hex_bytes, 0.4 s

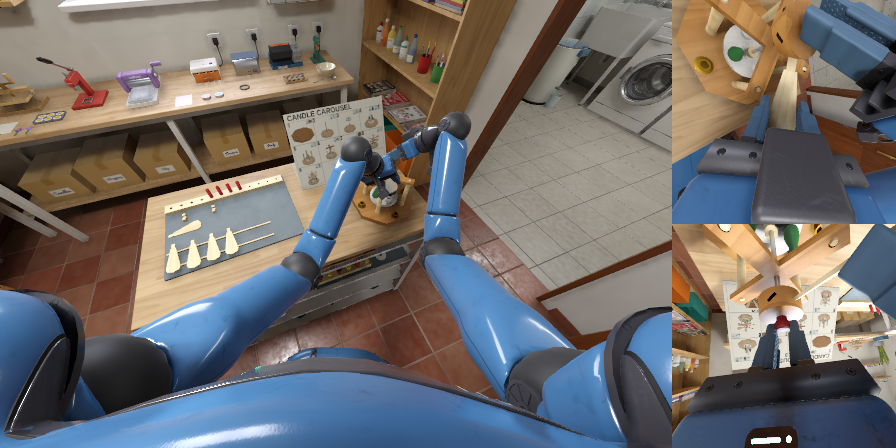R 192 482 627, -45 74 50, -74 0 -67, 18. L 174 511 530, 56 76 34, 82 -56 -11, 39. Base. Camera 1498, 0 82 58, 100 0 0

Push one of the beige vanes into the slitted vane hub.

800800800800800800FFF82A7FA82280B83B822B0D800800800
